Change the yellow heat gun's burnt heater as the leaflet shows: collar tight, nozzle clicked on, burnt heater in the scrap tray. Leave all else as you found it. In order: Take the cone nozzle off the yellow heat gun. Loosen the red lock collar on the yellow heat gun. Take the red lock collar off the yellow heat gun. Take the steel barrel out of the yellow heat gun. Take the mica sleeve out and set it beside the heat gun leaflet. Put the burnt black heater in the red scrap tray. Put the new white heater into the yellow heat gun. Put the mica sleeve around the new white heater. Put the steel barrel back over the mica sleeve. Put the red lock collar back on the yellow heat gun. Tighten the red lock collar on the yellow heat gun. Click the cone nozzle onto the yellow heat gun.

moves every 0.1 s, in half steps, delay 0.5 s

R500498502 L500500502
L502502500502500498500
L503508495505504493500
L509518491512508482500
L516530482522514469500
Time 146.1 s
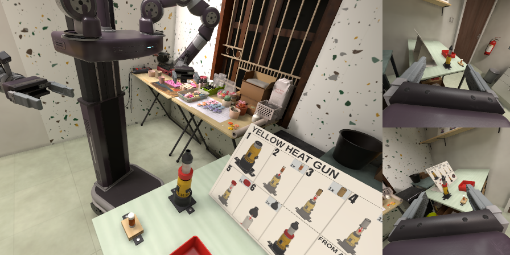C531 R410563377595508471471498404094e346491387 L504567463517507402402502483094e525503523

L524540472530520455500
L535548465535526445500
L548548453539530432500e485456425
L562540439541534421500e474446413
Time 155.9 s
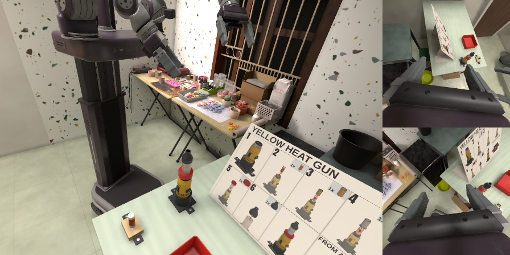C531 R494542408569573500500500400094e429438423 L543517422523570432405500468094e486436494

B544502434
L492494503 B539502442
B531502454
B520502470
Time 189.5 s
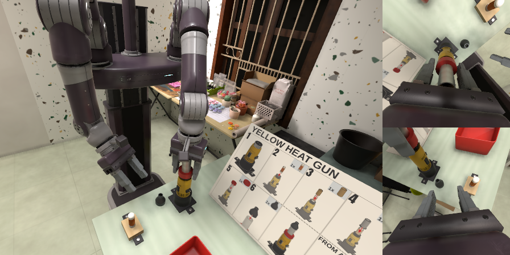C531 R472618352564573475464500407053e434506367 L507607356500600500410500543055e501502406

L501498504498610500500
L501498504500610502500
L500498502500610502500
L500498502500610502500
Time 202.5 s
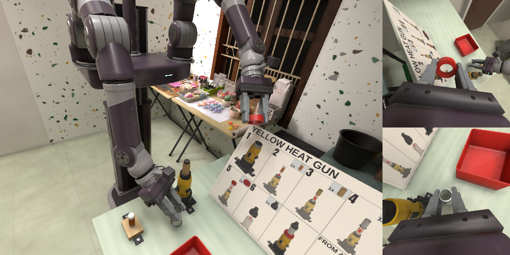C531 R505625333564573475464500407027e455517367 L553560364504569428400500494045e517477449

R500510502
R500504502500500500524
R498500502
hold
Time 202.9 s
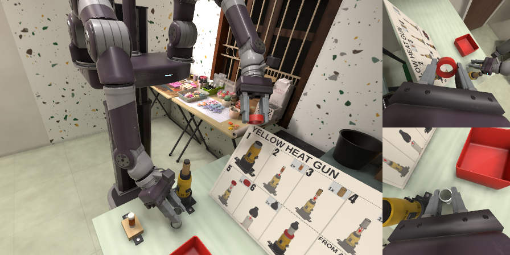C531 R505627333564573475464500407027e455519366 L553560364504569428400500494045e517477449

hold
hold
hold
R498460502
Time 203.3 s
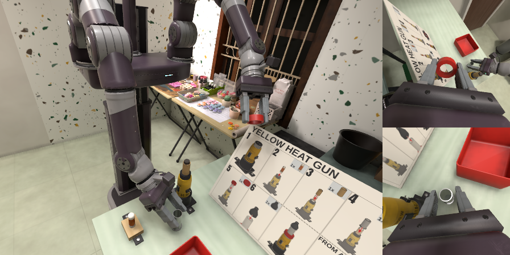C531 R505629333564573476464500407051e455522366 L553560364504569428400500494045e517477449

R498420502
R501394504
R501388508
R500386514
R501386518500500500497
R502388526500500500497
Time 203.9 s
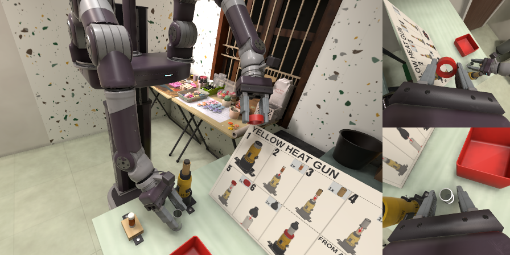C531 R505624333564573475464500407051e455514367 L553560364504569428400500494045e517477449

R503394536
R502406546
R504424554 L498498502
R502456560e498454541 Le500502498
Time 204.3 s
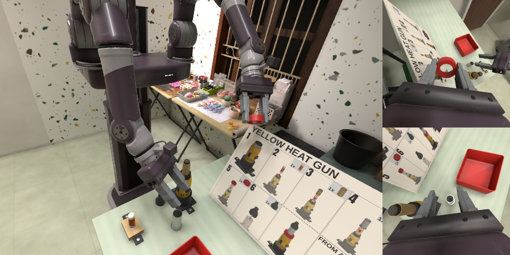C531 R505604334564573475463500407051e453497371 L553560364504569428400500494045e517477449

R503488562
R504524556
R502552546
R500558530
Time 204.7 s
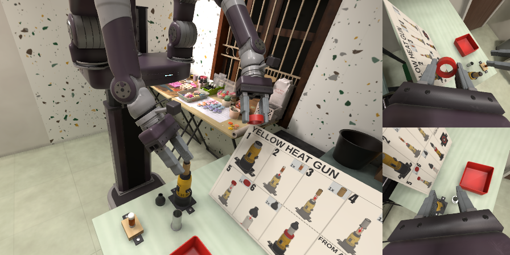C531 R506582341564573474463500407048e449478382 L553560364504569428400500494045e517477449

R498552516
R497530506
hold
hold
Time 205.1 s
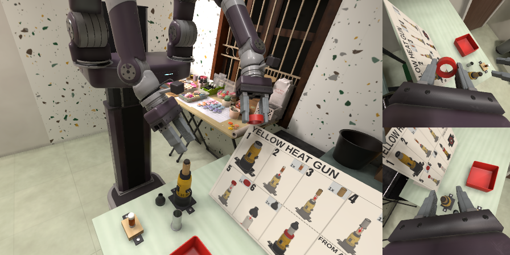C531 R506578353564573474463500407048e449473389 L553560364504569428400500494045e517477449

hold
R508522499
R518546496
R514552496
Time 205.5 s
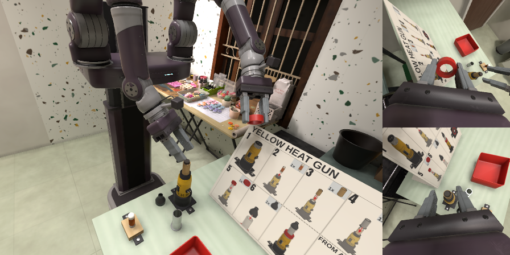C531 R507589357564573475463500407048e453481388 L553560364504569428400500494045e517477449

R506544497
R502526500
hold
hold
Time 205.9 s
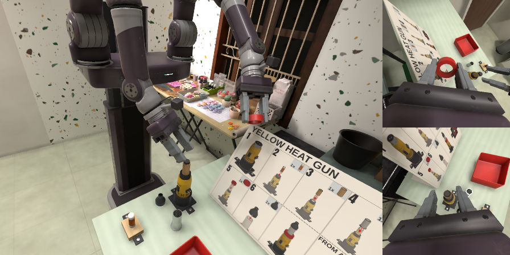C531 R507591357564573475463500407048e454483387 L553560365504569428400500494045e517477449

R498498502500500500471
R498498502
hold
hold
